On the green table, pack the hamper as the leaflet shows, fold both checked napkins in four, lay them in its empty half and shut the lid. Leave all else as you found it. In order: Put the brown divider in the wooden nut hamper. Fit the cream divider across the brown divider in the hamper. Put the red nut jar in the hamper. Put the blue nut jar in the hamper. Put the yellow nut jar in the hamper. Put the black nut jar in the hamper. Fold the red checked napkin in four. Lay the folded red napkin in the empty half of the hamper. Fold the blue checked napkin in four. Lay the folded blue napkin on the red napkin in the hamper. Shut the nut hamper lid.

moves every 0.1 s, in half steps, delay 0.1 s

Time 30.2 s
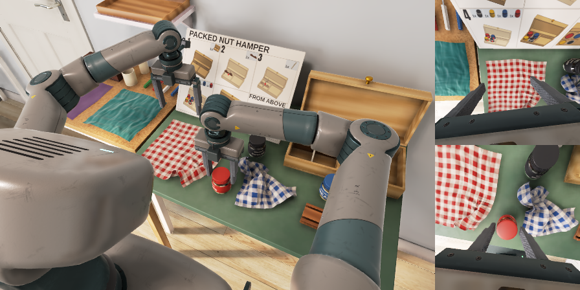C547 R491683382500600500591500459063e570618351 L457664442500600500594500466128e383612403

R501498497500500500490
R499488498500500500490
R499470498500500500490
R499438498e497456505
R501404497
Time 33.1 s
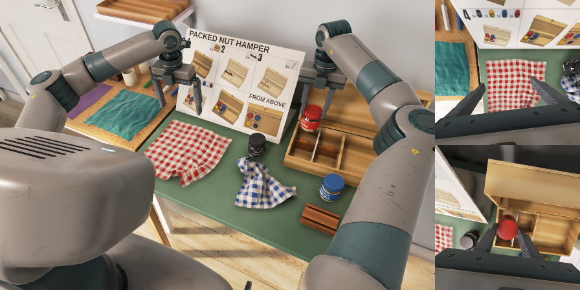C547 R567662427500600500591500459055e582603343 L457664442500600500594500466128e382612403

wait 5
R497496497
hold
hold
hold
R497514497
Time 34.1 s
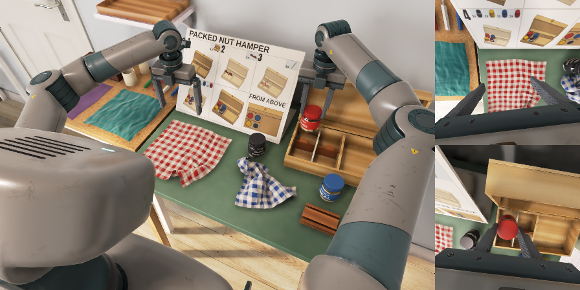C547 R567662428500600500591500460055e582603343 L457664442500600500594500466128e383612403

R497536497
R497564497
R499578496
R499576496
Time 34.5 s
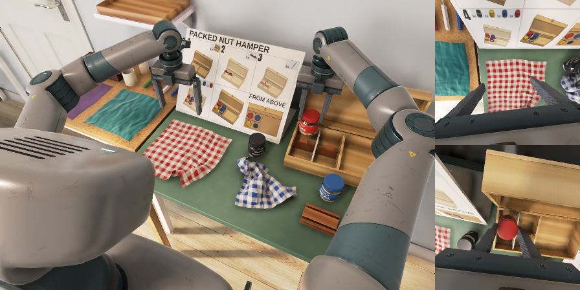C547 R567668428500600500591500460055e582605343 L457664442500600500594500466128e383612403

R499562496
R499546496
R499532498
R501520496
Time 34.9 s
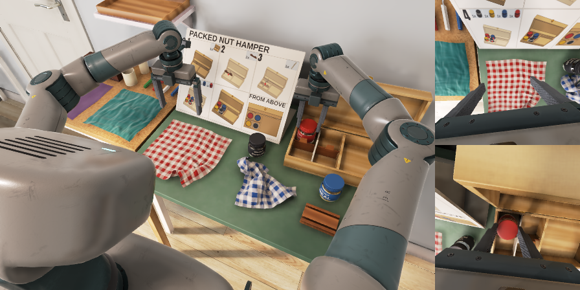C547 R566679428500600500591500460055e583611343 L457664442500600500594500466128e383612403

hold
hold
hold
R499500498500500500513
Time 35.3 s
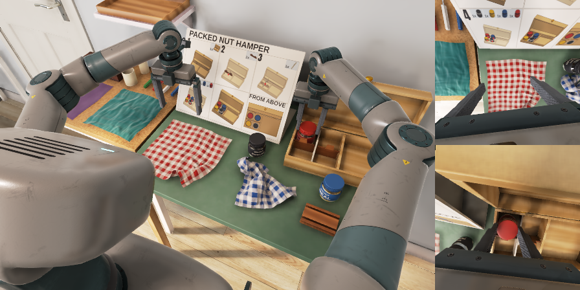C547 R567681427500600500591500460055e583613343 L457664442500600500594500466128e382612403

hold
hold
hold
R499488498
R499472496
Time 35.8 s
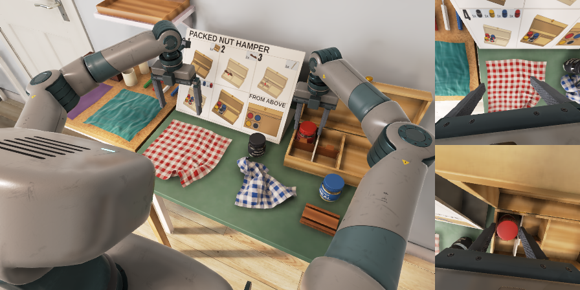C547 R567681427500600500591500460068e583613343 L457664442500600500594500466128e383612403

R502454480
R505444452
R511450417
R516466388
